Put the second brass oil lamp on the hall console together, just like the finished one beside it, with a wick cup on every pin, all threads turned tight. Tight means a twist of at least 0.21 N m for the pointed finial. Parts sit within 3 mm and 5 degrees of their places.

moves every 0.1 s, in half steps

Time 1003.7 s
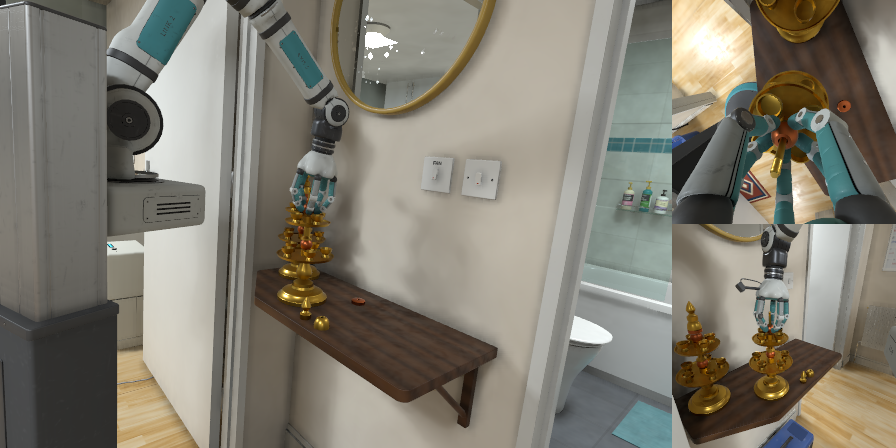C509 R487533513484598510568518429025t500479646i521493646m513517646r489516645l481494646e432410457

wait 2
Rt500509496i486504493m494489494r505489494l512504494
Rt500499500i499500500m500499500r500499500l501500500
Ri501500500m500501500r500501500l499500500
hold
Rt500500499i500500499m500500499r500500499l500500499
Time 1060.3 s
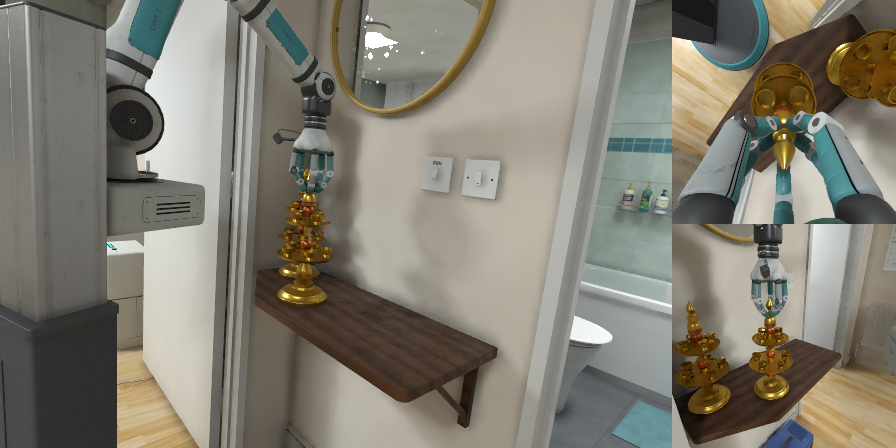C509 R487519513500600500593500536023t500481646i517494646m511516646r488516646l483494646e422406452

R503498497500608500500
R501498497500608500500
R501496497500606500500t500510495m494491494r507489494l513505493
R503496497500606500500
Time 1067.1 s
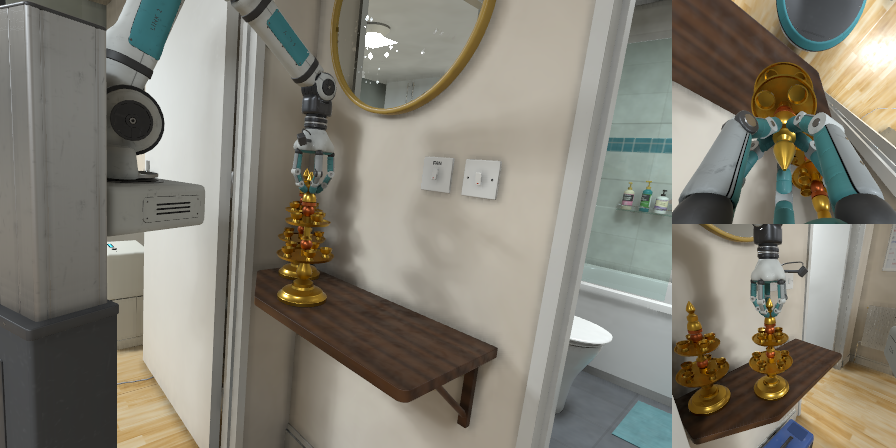C509 R487519513500600500466500594021t500482646i517495646m511516647r489515646l483494646e422406453

R501496497500536500500
R502496499500536500500
R502496499500534500500
R501496497499534498500
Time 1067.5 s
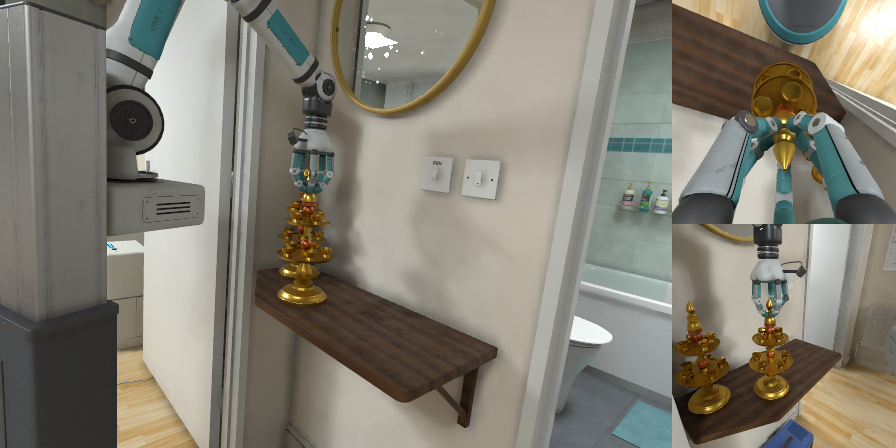C509 R487519513499600500492500600021t500482646i517495646m511516647r489515646l483494646e423406453

R501496497499534498500
R502496499500534500500
R502496499502534499500
R501496497502534499500
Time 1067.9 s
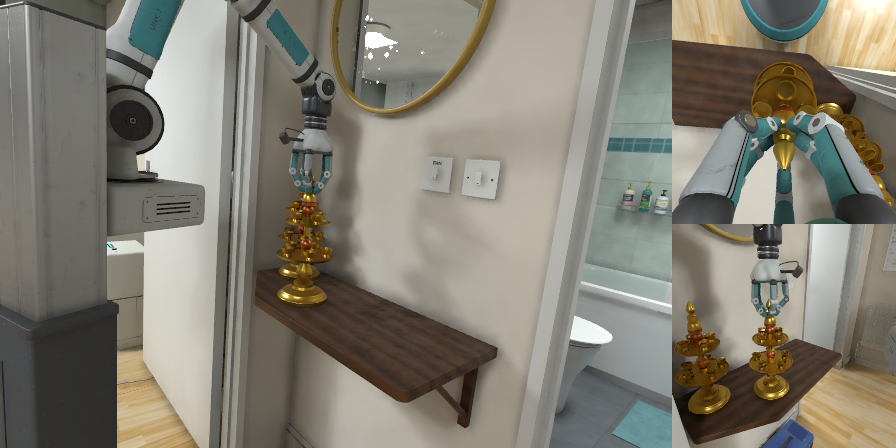C509 R487519513500600500518500598021t500482646i517495646m511516647r489515646l483494646e422406452

R501498497500486500500
hold
Rl523512484
hold
hold
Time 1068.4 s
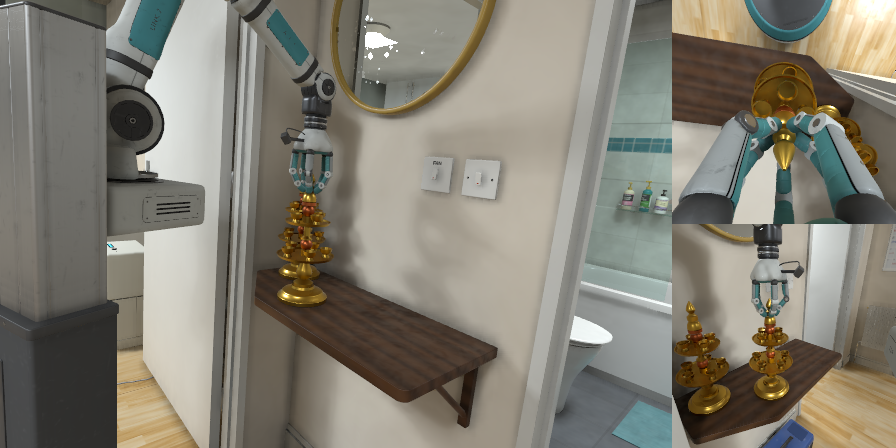C509 R487519513500600500509500600021t500482646i517495646m511516647r489515646l483494646e422406453

R501498497500532500500
R501498497500564500500
R501498497500568500500
R501498497500556500500
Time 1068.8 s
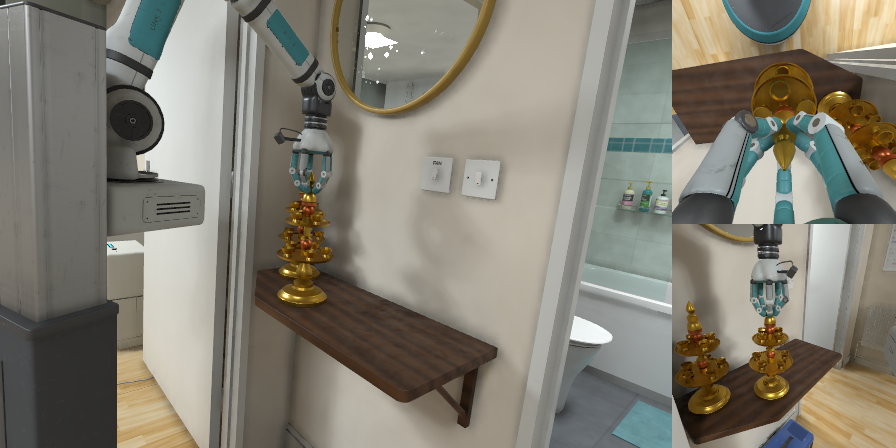C509 R487519513500600500538500593021t500482646i517495646m511516647r489515646l483494646e422406452

R501498497500534500500
hold
hold
hold
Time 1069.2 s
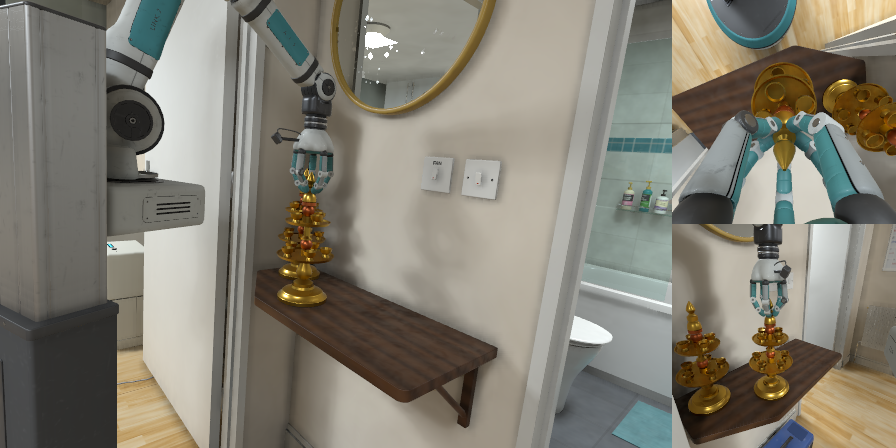C509 R487519513500600500556500583021t500482646i517495646m511516647r489515646l483494646e422406452

R501498497498538501500i476508483r513478484
R501498497498576501500
R501498497499582498500
R501498497499568498500
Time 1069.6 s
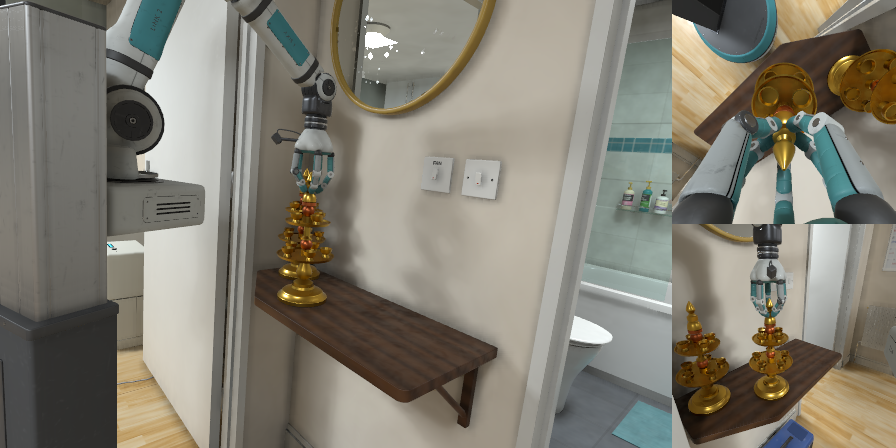C509 R487519513500600500585501553021t500482646i517495646m511516647r489515646l483494646e422406453

R501498497500540500500
hold
hold
R501498497500540500500
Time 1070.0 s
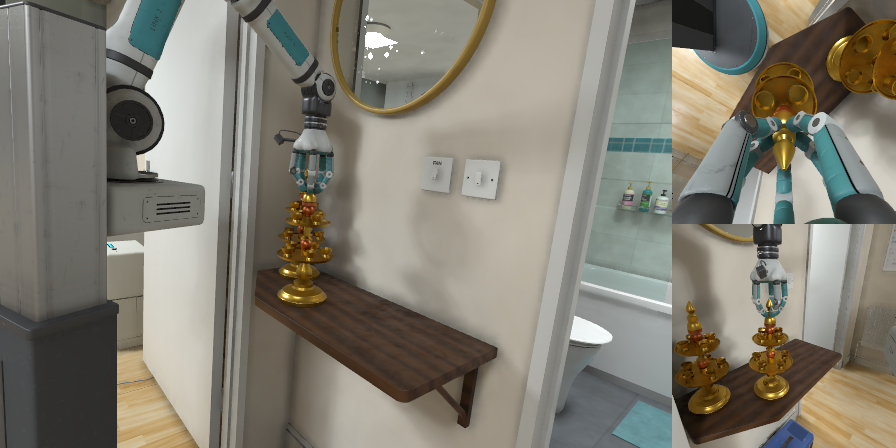C509 R487519513500600500593500538021t500482646i517494646m511515647r489515646l483494646e422406453

R501498497500578500500
R501498497500584500500
R501498497500568500500i477510483m482479482l523509484
R501498497500540500500r510476484l523507485
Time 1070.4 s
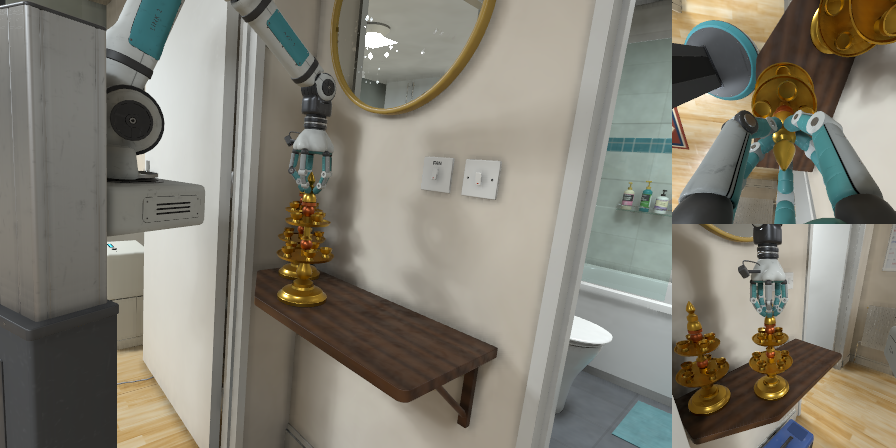C509 R487519513500600500599500485021t500482646i515492646m513513647r492517646l482498646e423406453

Ri479514484m480482483r508475484l525504485
Ri480516484m479483483r507474484l525502484
R500498496500502500500i480517484l526501484
Rm478484483r506473484
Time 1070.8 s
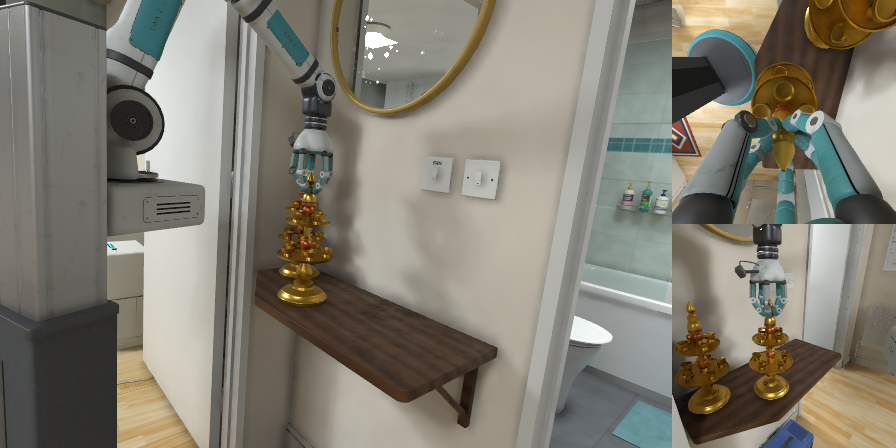C509 R487520513500600500598500479021t500482646i515491646m513513646r492517646l482498646e423406453

Ri480518484l526500484
R500498496500506500500
R500498496500534500500i481518484m478484483r506473484l526500484
R500498496500564500500
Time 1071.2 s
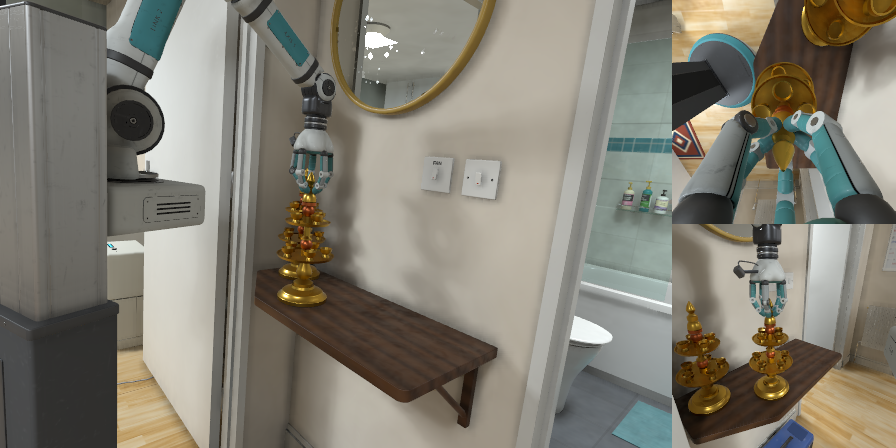C509 R487519513500600500595500469020t500482646i515492646m512514646r491516646l482496646e423406453

R500498496500570500500i481519484m478484484r505473484l527499484
R500498496500560500500
R500498496500536500500
hold
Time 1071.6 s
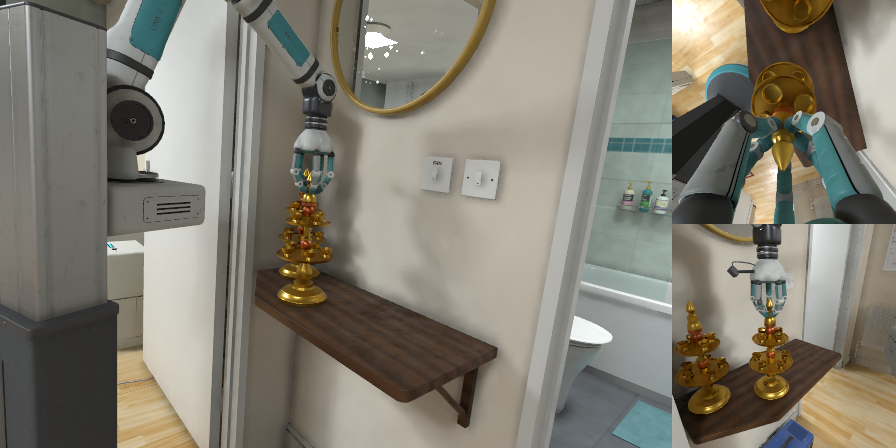C509 R487519513499600500576500435020t500482646i515493646m510514646r490516646l482495647e423406453

Ri481519484r506473483
hold
R498498495500506500500
R498498495500532500500i482519484r506472483l528499483
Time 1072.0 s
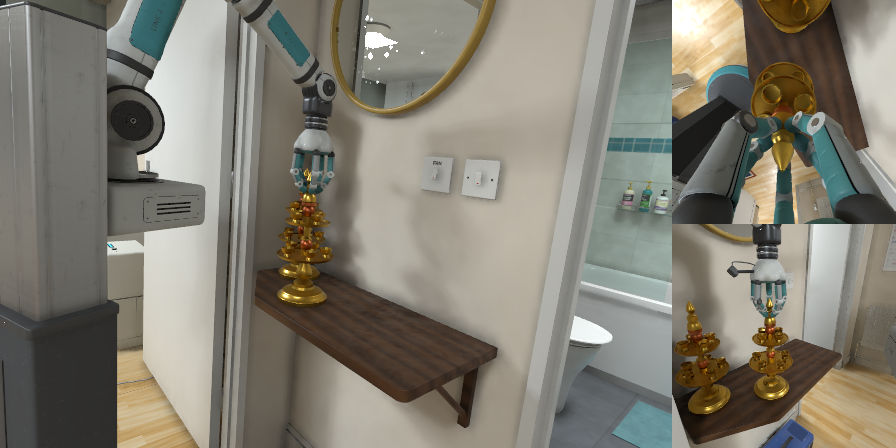C509 R487519513499600500575500433020t500482646i515494645m510515646r489516646l482495647e423406453

R498498495500558500500
R498498495500562500500
R498498495500552500500
R498498495500532500500
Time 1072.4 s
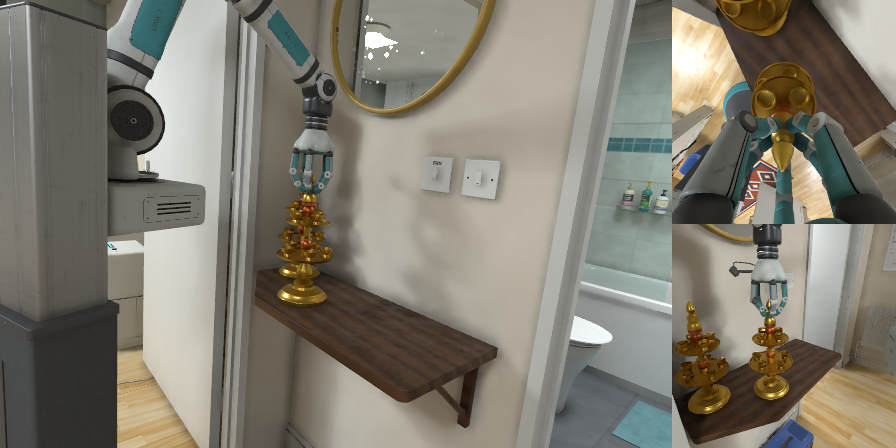C509 R487519513499600500543500410020t500482646i516494645m509515646r489515646l482495647e423406453

Ri482520485m482484485r505472483
hold
hold
R499498498500500500500
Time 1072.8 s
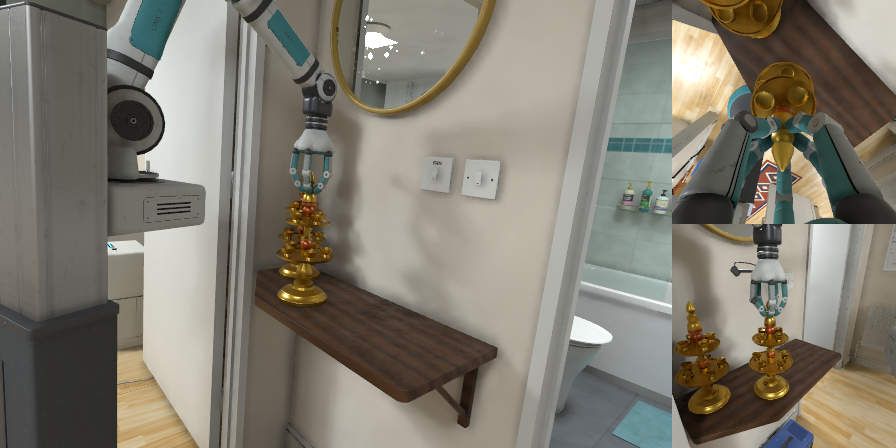C509 R487519513499600500539500408020t500482646i516494646m509515646r489515646l482495647e423406453

hold
Rr505471483l529498483
hold
Rt500511494i487508492m489490492r507483491l518499491
Rt500502499i498502499m498498499r501497499l503500499
Rt500499500i501500500m500501500r500501500l499500500
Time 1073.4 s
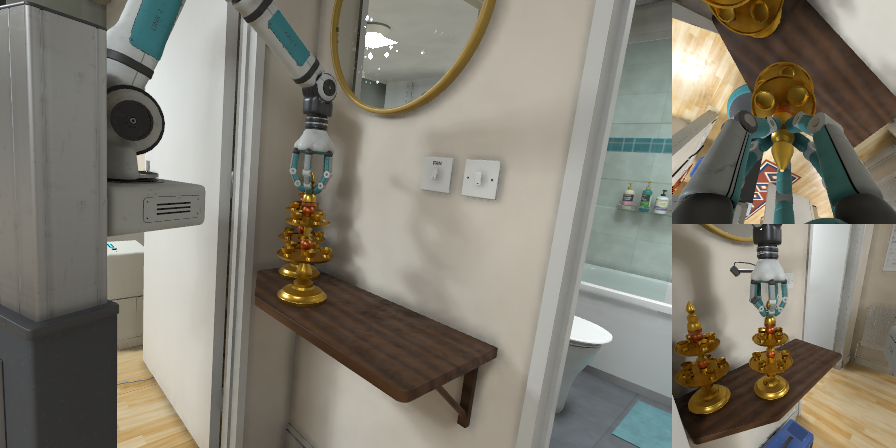C509 R487519513499600500540500408021t500481646i516494646m510515646r489516647l481494647e423406453

Rm500501500r499500500
Rt500500499i501501499m500501499r499500499
Rt500499499r498500499l500499499
Rt500496499i504500499m502503499r497502499l497498499
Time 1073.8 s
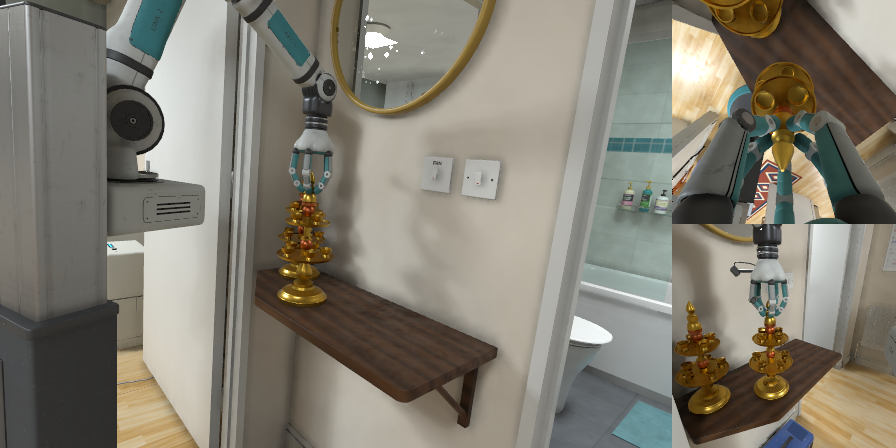C509 R487519513499600500539500408025t500479646i518494646m511517646r488518647l479494647e423406453

Rt500495500i506499500m504504500r496503500l496497499
Ri506499501
Ri504499501r499501500l498499500
Rt500500501i501499501
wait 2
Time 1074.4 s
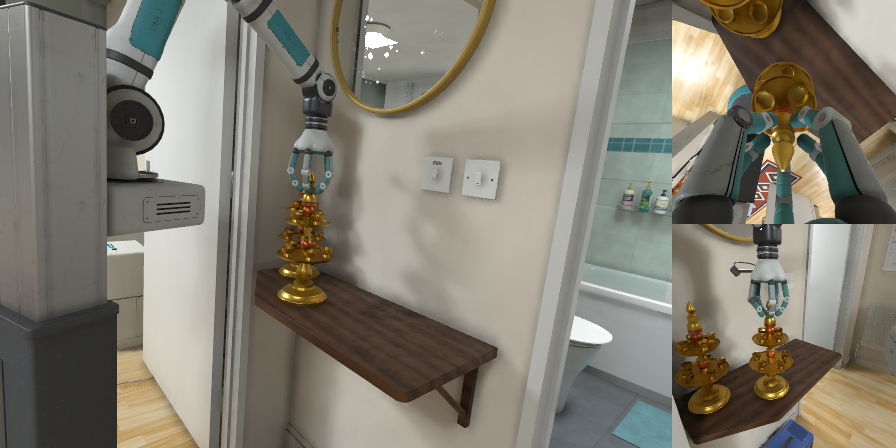C509 R487519513499600500539500408034t500475647i524492647m515521646r485520646l476492646e423406453

Rm500499500
hold
Rt500497499i503499500m502502500r499502500l498500500
R498498496500502500500t500494499i506498500m504505500r497505500l495498500
Rt500491500i509497500m506508500r495508500l491497500
R498498496t500489500i511497500m507509500r493509500l489497500
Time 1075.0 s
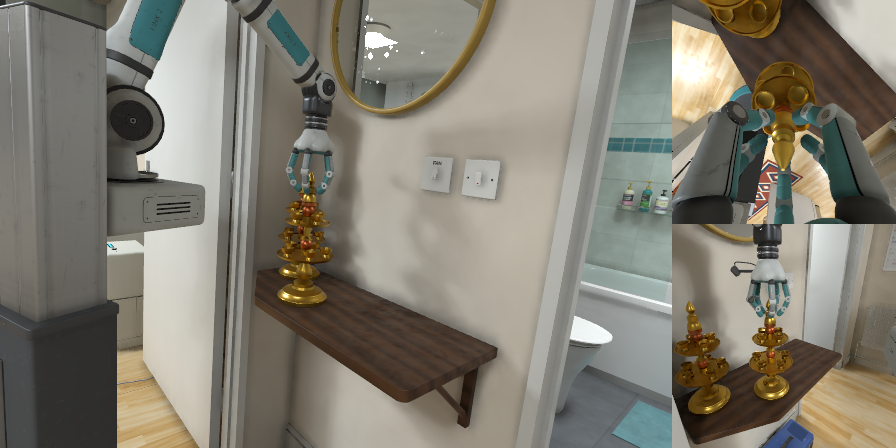C509 R487519513499600500538500408047t500468646i530490647m519526646r482525646l470490646e423406453

Rt500489500i511497500m507510500r493510500l488496500
Rt500489500i512496500m507510500r493510500l489496500
Rt500489500i511496500m507509500r493509500l489496500
hold
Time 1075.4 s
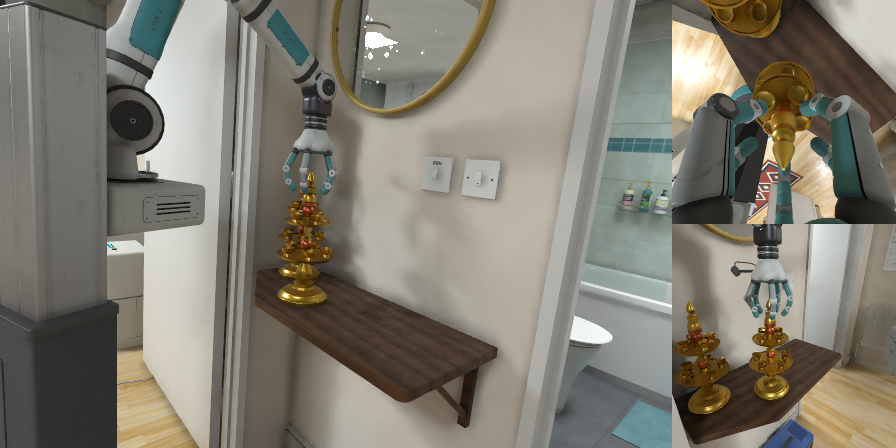C509 R487519513499600500538500408074t500454647i543486647m527536646r474536646l457486646e423406453

Rt500496500
hold
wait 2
R499490498
R499470498
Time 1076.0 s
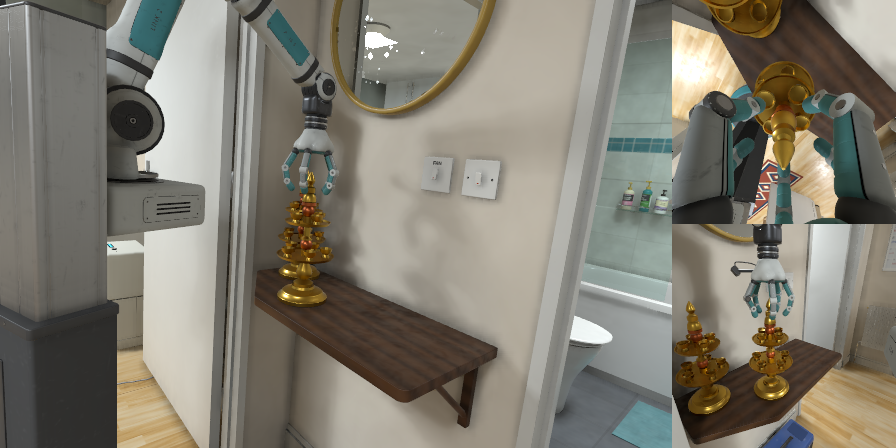C509 R487519513499600500538500408080t500452647i546485647m529539646r472539646l454485646e422406452

R496446500500494500500
R491426504500482500500
R487422506500472500500
R484436507500466500500
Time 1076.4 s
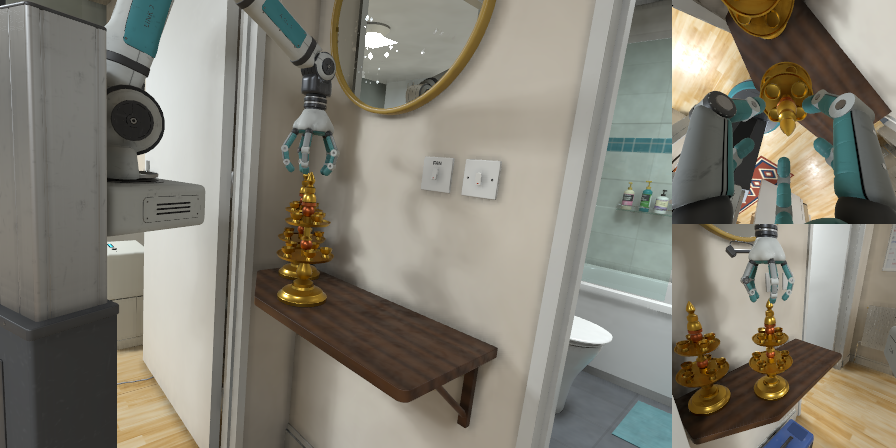C509 R486507514500600500546500411080t500452647i546485647m529539646r472539646l454485646e417404448

R482454508500464500500
R483468510500462500500
R483478512500462500500
R483484510501462502500
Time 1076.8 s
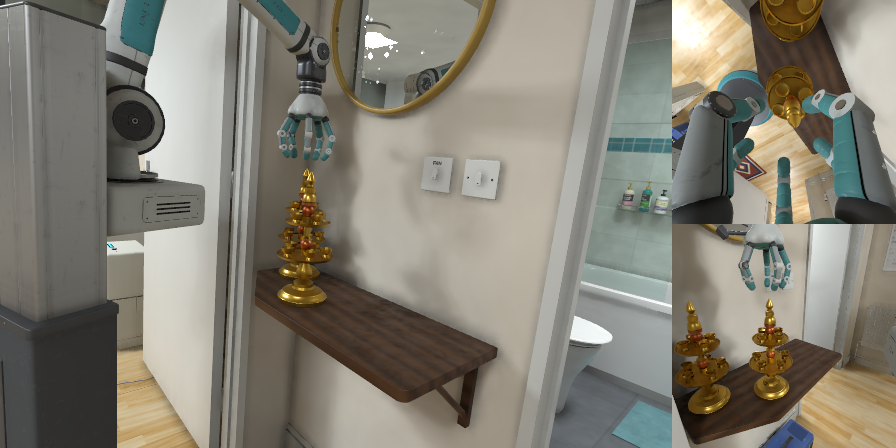C509 R481498516500600500571499430080t500452647i546485647m529539646r472539646l454485646e414404446

R481486511501462502500
R481486511500462500500
R483488510500462500500
R483490510500462500500
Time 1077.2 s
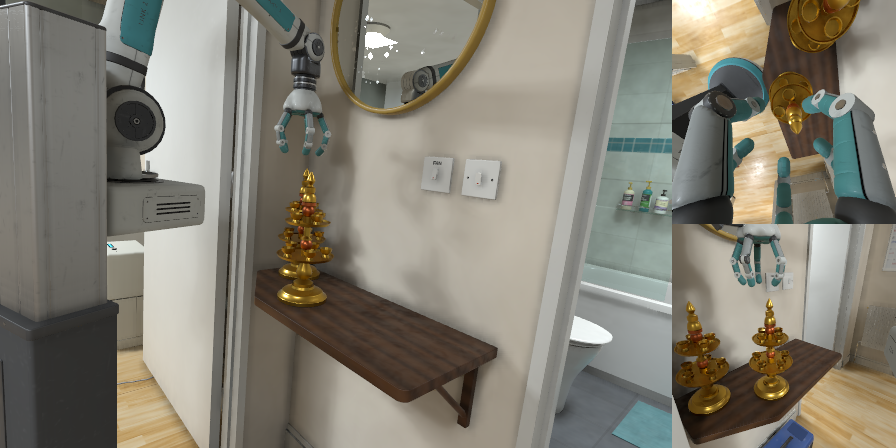C509 R477495519500600500588500453080t500452647i546485647m529539646r472539646l454485646e413404446

R483490510500462500500
R482490508500462500500
R482492508501462502500
R481492511501462502500
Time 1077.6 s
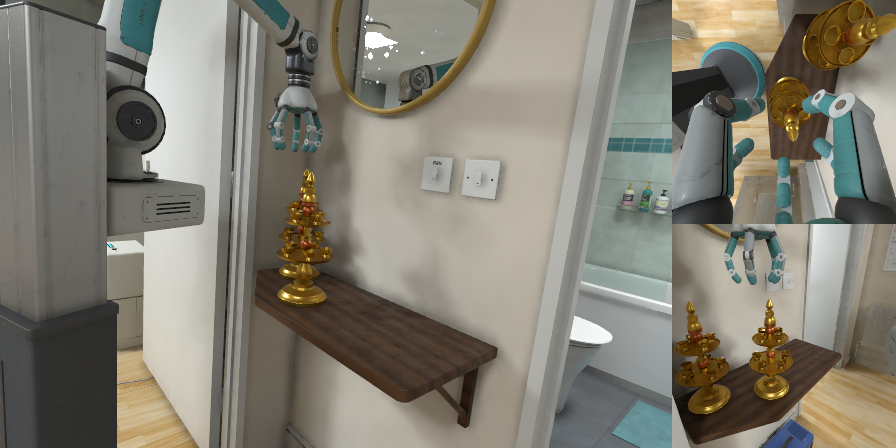C509 R474493521500600499597500476080t500452647i546485647m529539646r472539646l454485646e412403445

R483492510500464500500
R486494508500468500500
R491496504500478500500
R496498500500490500500
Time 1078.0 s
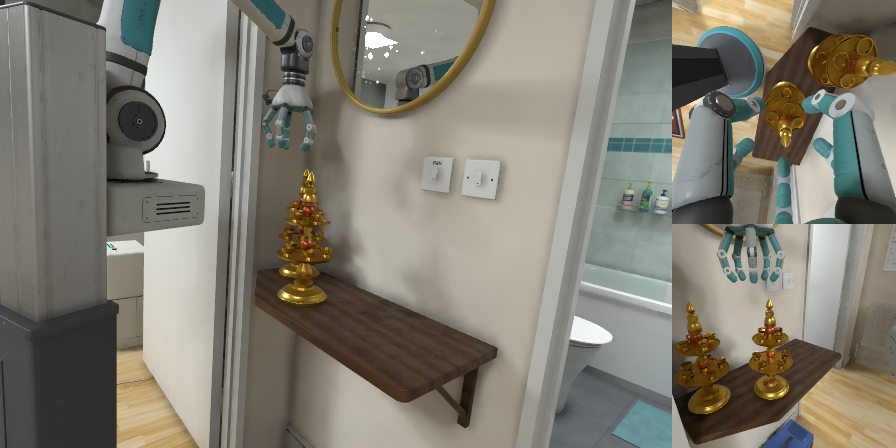C509 R470492524500600499600500503080t500452647i546485647m529539646r472539646l454485646e411403445

hold
hold
hold
hold
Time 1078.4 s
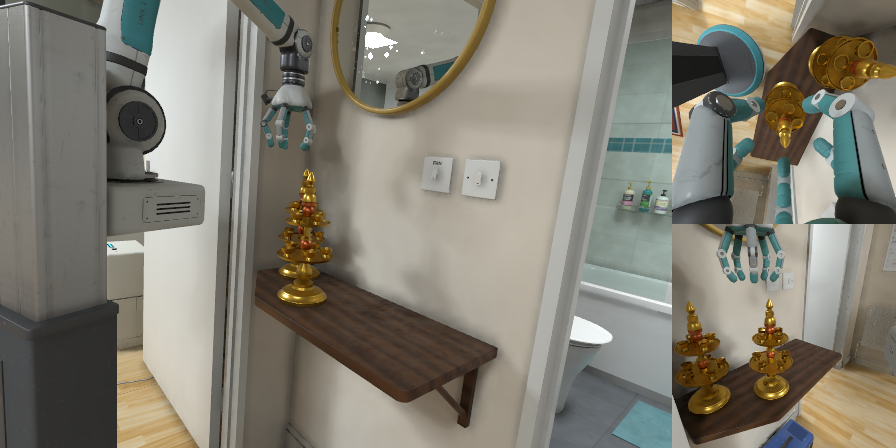C509 R470492524500600499600500504080t500452647i546485647m529539646r472539646l454485646e411403445

hold
hold
hold
hold
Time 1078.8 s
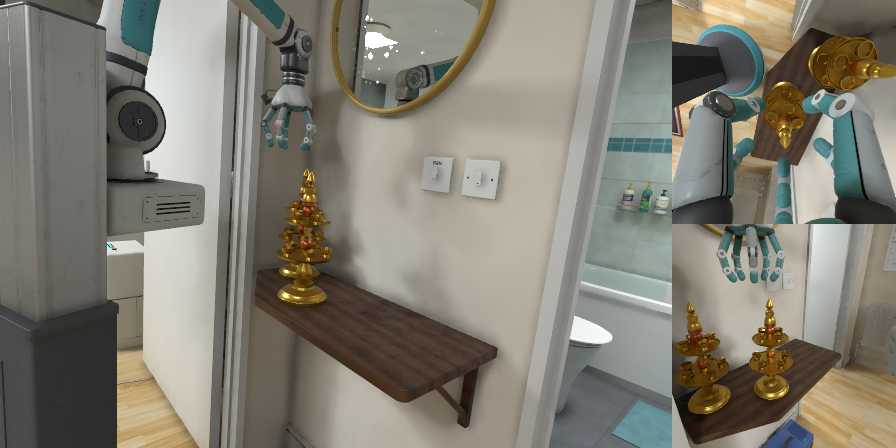C509 R470492524500600499600500504080t500452647i546485647m529539646r472539646l454485646e411403445

done
